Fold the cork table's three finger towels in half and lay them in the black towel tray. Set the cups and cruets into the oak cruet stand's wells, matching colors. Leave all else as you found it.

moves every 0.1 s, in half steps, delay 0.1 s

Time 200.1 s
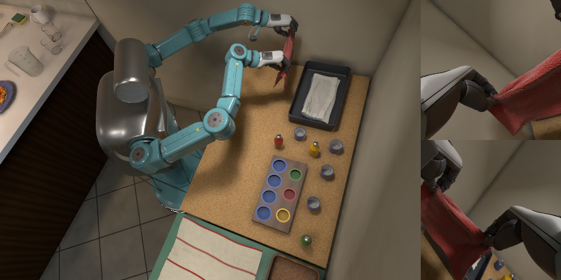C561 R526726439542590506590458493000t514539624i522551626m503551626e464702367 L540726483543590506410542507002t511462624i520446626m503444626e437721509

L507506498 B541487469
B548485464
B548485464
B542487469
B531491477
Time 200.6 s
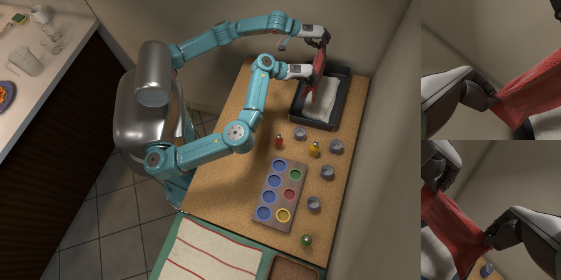C561 R552727415543590501589458482000t514539624i522551626m503552626e481702351 L570726457543590501411542518002t511462624i520446626m503444626e471722496

B516495488
hold
hold
hold
hold
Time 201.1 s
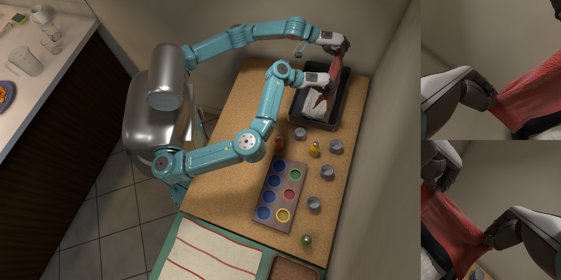C561 R561726406543590500588458479000t514539624i522551626m503552626e488702345 L581726447543590499412542521002t511461624i520445626m503444626e483721489

hold
hold
hold
hold
hold
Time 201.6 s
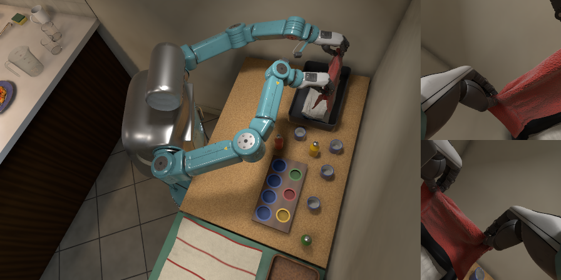C561 R561726406543590499588458479000t514539624i522551626m503552626e488702345 L581726447543590499412542521002t511461624i520445626m503444626e483721489

R500500500
hold
hold
hold
hold
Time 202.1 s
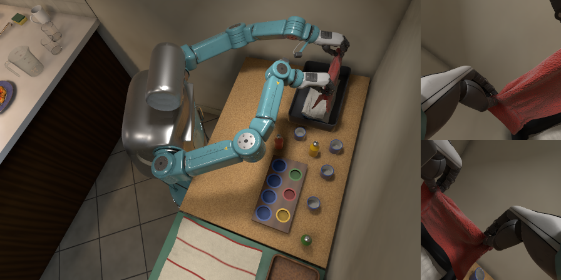C561 R561726406543590499588458479000t514539624i522551626m503552626e488702345 L581726446543590499412542521002t511461624i520445626m503444626e483721489

hold
hold
hold
hold
hold
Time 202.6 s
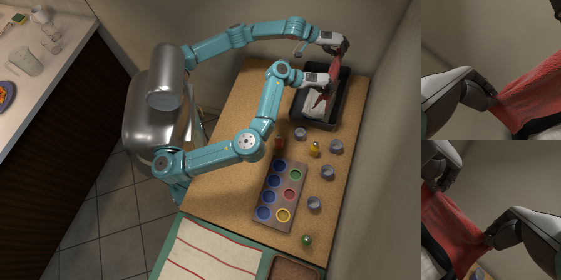C561 R561726406543590499588458479000t514539624i522551626m503552626e488702345 L581726446543590499412542521002t511461624i520445626m503444626e483721489

hold
hold
hold
hold
hold
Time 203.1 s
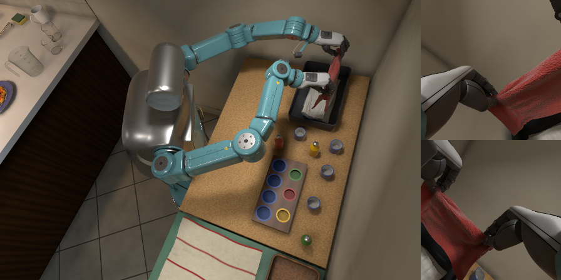C561 R561726406543590499588458479000t514539624i522551626m503552626e488702345 L581726446543590499412542521002t511461624i520445626m503444626e483721489

hold
hold
hold
hold
hold
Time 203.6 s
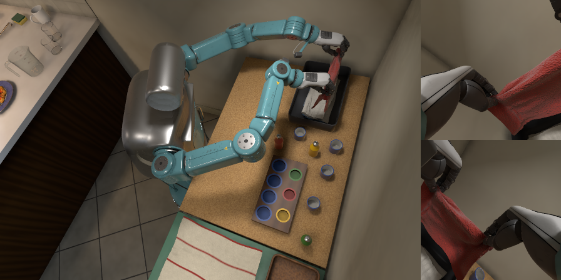C561 R561726406543590499588458479000t514539624i522551626m503552626e488702345 L581726446543590499412542521002t511461624i520445626m503444626e483721489

hold
hold
hold
hold
hold
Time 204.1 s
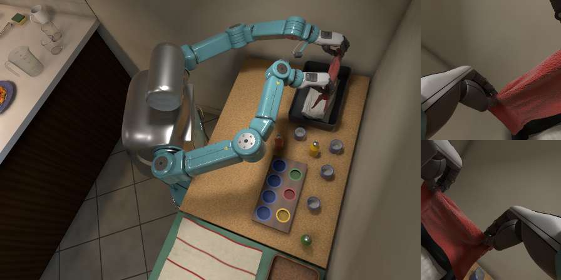C561 R561726406543590499588458479000t514539624i522551626m503552626e488702345 L581726446543590499412542521002t511461624i520445626m503444626e483721489

hold
hold
hold
hold
hold
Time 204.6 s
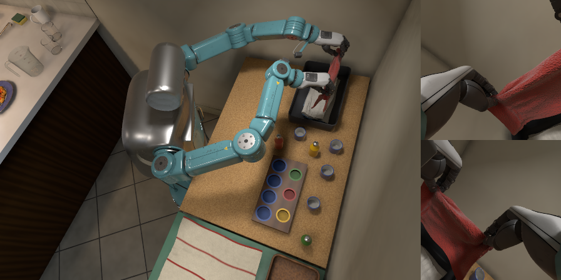C561 R561726406543590499588458479000t514539624i522551626m503552626e488702345 L581726446543590499412542521002t511461624i520445626m503444626e483721489

hold
hold
hold
hold
hold
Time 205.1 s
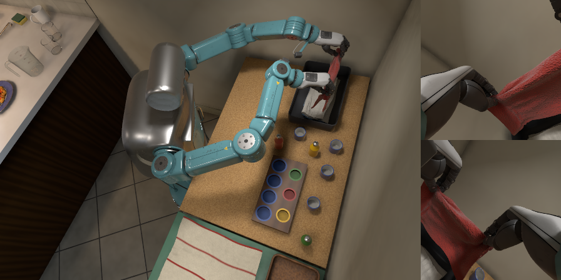C561 R561726406543590499588458479000t514539624i522551626m503552626e488702345 L581726446543590499412542521002t511461624i520445626m503444626e483721489

hold
hold
hold
hold
hold
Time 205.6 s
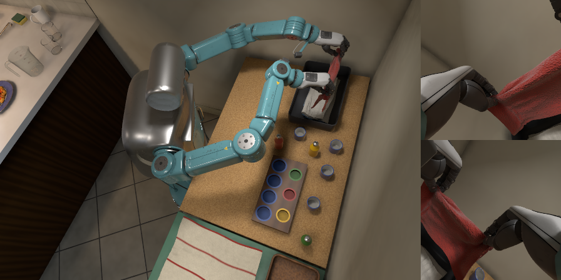C561 R561726406543590499588458479000t514539624i522551626m503552626e488702345 L581726446543590499412542521002t511461624i520445626m503444626e483721489

hold
hold
hold
R504504501 L503504503
R507508504 L507510504
R512514505500498500500 L512518505500498500500
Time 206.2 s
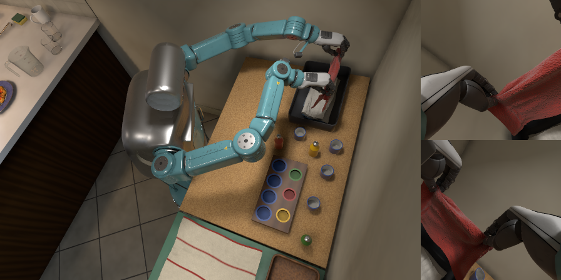C561 R562727406543590499588458478000t514539624i522551626m503552626e488702345 L582727447543590499412542521002t511461624i520445626m503444626e483722489

R516518506 L515522507
R520522507 L519528508
R523526509498498499500 L521532510501498498500
R526530509 L522534511
R526532509501496498500 L524536512498498499500
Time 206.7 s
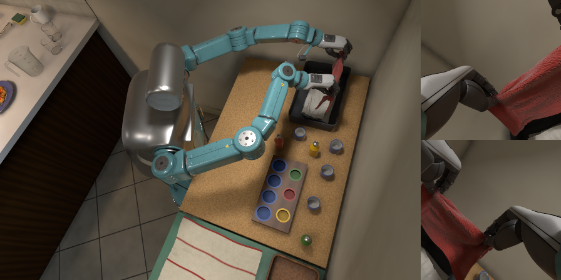C561 R567733408543590499588458480000t514539624i522551626m503552626e488705349 L586734449543590500412542520002t511461624i520445626m503444626e484724487

R523532509 L524538512498498499500
R522530508 L521536510
R520530507498498499500 L518536507501498498500
R519530505 L518536507
R516530503500498497500 L515534504500498497500
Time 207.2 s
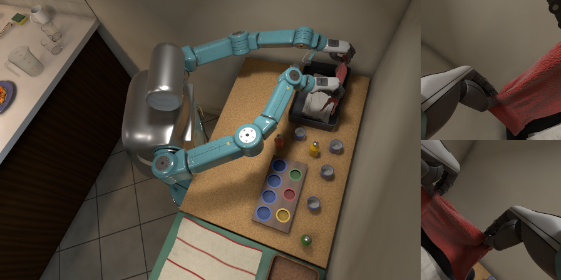C561 R574741410543590500589458482000t514539624i522551626m503552626e488711354 L592744451544590501412543519002t511461624i520445626m503444626e485728484

R514528502 L513534503
R511528499 L510534501
R508528496 L510532498
R507528495500500497500 L507530498
R505530497 L505532497
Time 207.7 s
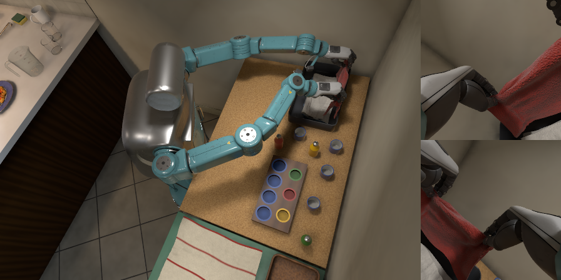C561 R577749410544590501588456483000t514539624i522551626m503552626e487716357 L595753452545589501412544518002t511461624i520446626m503444626e485731481

R505528497 L505530497500500497500
R505526497e499508504 L506528500
R504524498500500497500e499506504 L503526500
R500520500 L500524500
R494518500502500501500 L496518502
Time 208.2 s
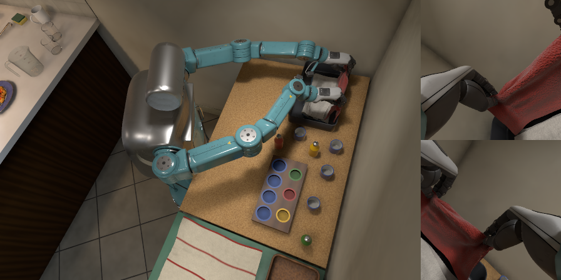C561 R578756410546589501587455483000t514539624i522551626m503552626e487719357 L596761451546589501412545518002t511461624i520445626m503444626e485734479

R490514505500500503500 L490514505
R485510508500500503500 L485510508500500503500
R481506510499500504500 L483506511500498506500
R478504508500500506500 L481502510
R477502509 L478502510500500503500
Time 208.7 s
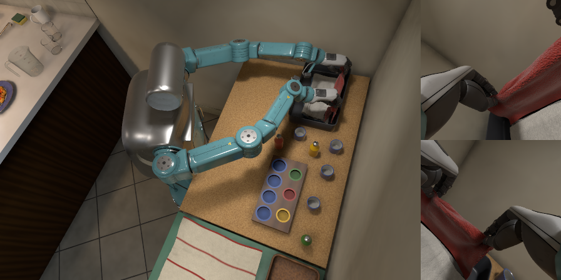C561 R575759411544590501589457483000t514539624i522551626m503552626e487721357 L593763453543590501411543517002t511462624i520446626m503444626e483737482

R477502509500500503500 L477502512502500504500e488500529
R475504511500500506500 L477504512502500504500
R475508511500500506500 L478506510500500506500
R477514512500498506500 L479512509500500506500
R475522511500498506500 L481516510500500506500
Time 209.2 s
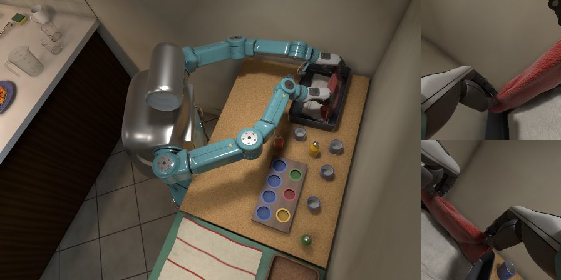C561 R568761414540592502590461482000t514539624i522551626m503552626e487721355 L586765455540592502410539518002t511462624i520446626m503444626e480738489

R477524509500500506500 L481520510500500506500
R477524509502500507500e498520499 L479520509502500507500
R477524512502500507500e497522500 L479520509502498507500
R477522512501500508500 L482520509501498508500
R475522511501498508500 L481520510501500508500
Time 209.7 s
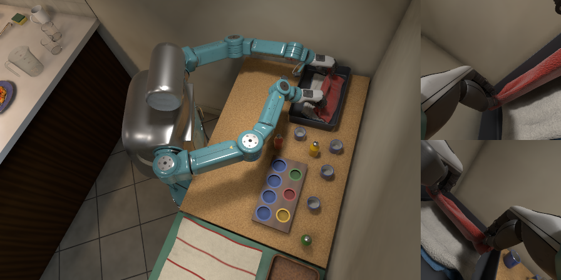C561 R561768417534594503593467482000t514539624i522551626m503551626e487725355 L581770458535594503407534517002t511462624i520446626m503444626e477740493

R477522509502498507500 L481520510502500507500
R478522508502500507500 L481520507502500507500
R479522509501500508500 L482520509501500508500
R478522510501498508500 L482520509501498508500
R481520510499498507500 L484518507500498506500
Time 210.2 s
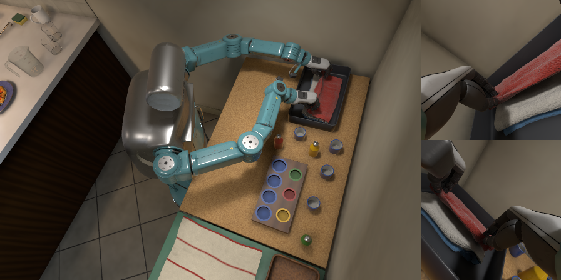C561 R555774420527596504595474483000t514539624i522551626m503551626e486728356 L575776460527596504405526517002t511462624i520446626m503444626e475741496

R484516507500500506500 L485514506500500506500
R485514506500500506500 L486512507500500506500
R488512505500500506500 L490510505500500506500
R492508504 L493508505
R493506502 L495506503
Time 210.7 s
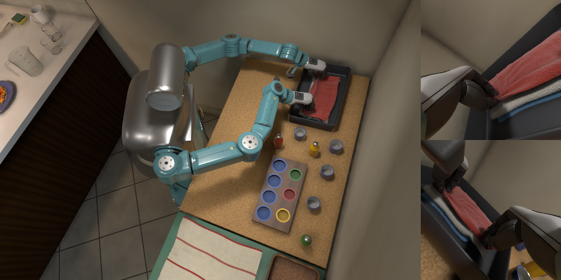C561 R551778422522597505596479483000t514539624i522551626m503551626e486730357 L572779462523597505404522517002t511462624i520446625m503444626e473742498

hold
R500502500502500501500 L500500500502500501500
hold
hold
R500500500499500502500t505530485i497478489 L499500502499500502500
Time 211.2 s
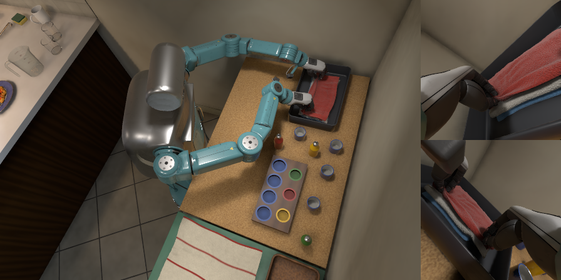C561 R550778422522597505596479483000t514539624i522551626m503551626e486731357 L571780462522597505404521517002t511462624i520446625m503444626e473742498

R500498500500500503500t503517493i498491496m502500498 L499498502500498503500t506483493i500508496m501502497
R499496502500498503500t501489501i500517502m500520501 L499498502500498503500t504510501i501485501m501485500
R500498500500498503500t501469501i500535501m500532501 L499498502500500503500t504530501i500470500m501475500
R500498500502500504500t502464500i500535499m501528500 L499496502502500504500t504534501i500471500m501477500
R500496500502500504500t501476499i500522497m501517498 L499496502502500504500t501523499i500479499m501482499
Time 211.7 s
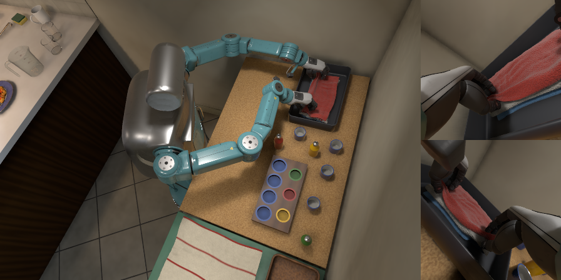C561 R550778422519598506597482484039t515521626i521575628m503576627e486730357 L571779463520598506403518517039t515479625i521425626m504426626e473742498

R500496500500500503500t500491499i500507498m501508499 L497496500500500503500t500509499i500492499
R500496500500500503500 L499496502500500503500t500502500
R499494502 L500494500
R500490500 L501490498t500499500
R500484500 L501484498
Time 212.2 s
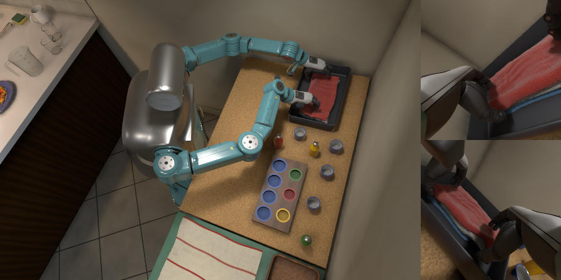C561 R550777422517598506597484483067t515506624i521588625m504587625e486729357 L570778463517598506403516517067t515494625i521413625m505413625e474741497

R501478498 L501478498
R501472498 L501474498
R503468497 L501468498
R504466493e505474494 L500464497
R505464488499498502500 L498460496499500502500
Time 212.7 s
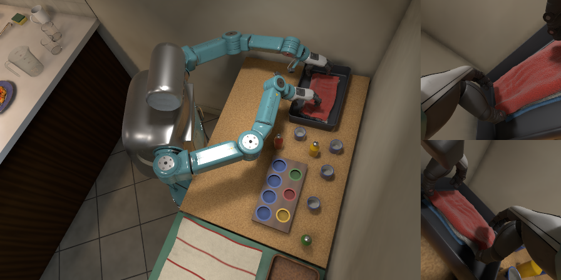C561 R550770422517598506597484483067t515506624i521588625m504587625e487727356 L571771462517598506403516517066t515493624i521413625m505413625e475738497

R508462478497494500500 L497458495
R510462469497492500500 L496458492497500500500
R512464461497492500500 L495458490e505478504
R513468456497492500500 L494464492497500500500
R513472456497490500500 L494468492
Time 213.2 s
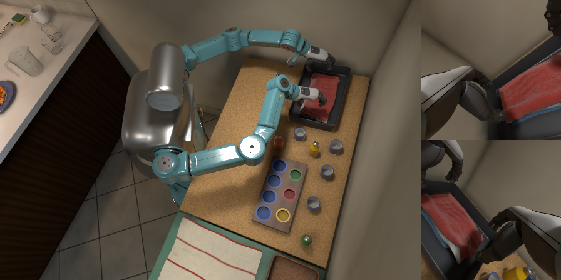C561 R553760414517598505598484490067t515506624i521588625m504587625e489720349 L569760460517598505403516516066t515493624i521413625m505413625e476733498

R514476459497490500500 L495474490497500500500
R514478459497490500500 L495476490496500502500
R515480458497490500500 L493478489
R516480456497492500500 L493480489497498500500
R515482455497492500500 L495482490
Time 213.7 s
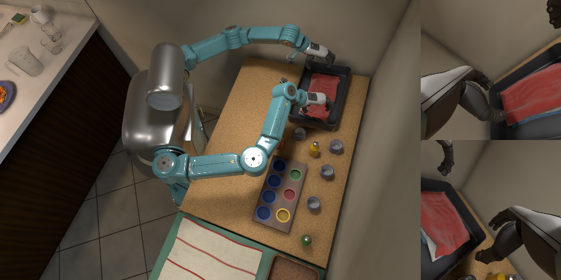C561 R556753402516599504599484499067t515506624i521588625m504587625e490718337 L568753458516599502402515516066t515493624i521413625m505413625e477730498

R515484455497490500500 L494484492497500500500
R515486455497490500500e498488462 L493486489496500502500
R513488456497490500500e497488463 L494488492
R512492461497490500500 L494492492497500500500
R511494468497492500500 L495496493
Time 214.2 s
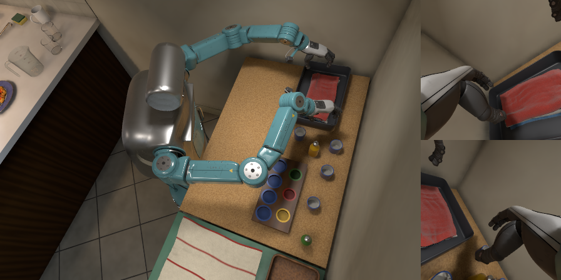C561 R560749390516599503598484508067t515506624i521588625m504588625e489716326 L566749455515599499402515515066t515493624i521413625m505413625e478729497

R509496474497494500500 L495498493
R508498478 L497498495497500500500
R506498484500498500500
hold
L500500500
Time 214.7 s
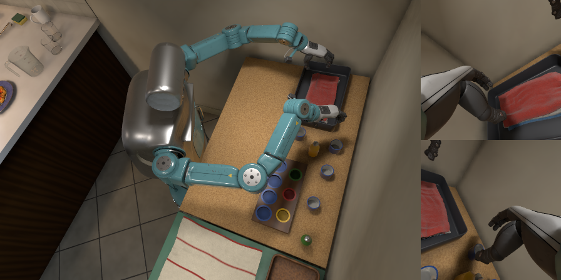C561 R562748384516599502598484513067t515506624i521588625m504588625e488716321 L565748454516599497402516514066t515493624i521413625m505413625e477729498

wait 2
B499500496
B498500486
R498500499 B498501471
L500500497 B497501456
B496501444
